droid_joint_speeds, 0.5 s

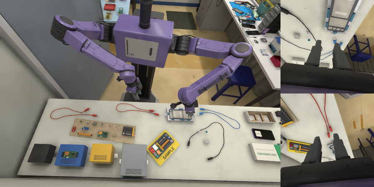R joints 128 21 60 122 -50 -52 13, 360 32 192, 2 29 -96, -100 9 1, 31. L joints 141 68 28 129 48 110 -66, 380 371 156, -6 40 -91, -99 -13 1, 30. Torso joints 786. Base. Camera 786 97 931, -51 -6 -86, -19 98 4

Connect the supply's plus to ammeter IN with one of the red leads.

[-0.39, -0.70, 0.00, -0.71, -0.09, 0.08, 0.08, 0.67, -0.27, -0.07, 0.04, -0.08, -0.02, -0.21, 0.18, 0.68, 0.003, 0.000, 0.000, 0.000]
